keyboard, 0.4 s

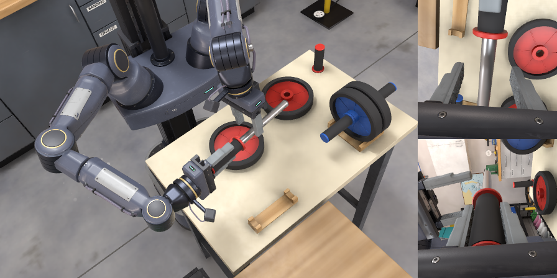R -78 810 544, 74 0 68, 0 100 0, 30. L -23 781 601, 10 99 -9, -67 14 73, 56. Camera 1037, -13 80 58, 99 15 0

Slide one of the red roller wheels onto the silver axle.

R> x30 L> d7 r40 w29 j1
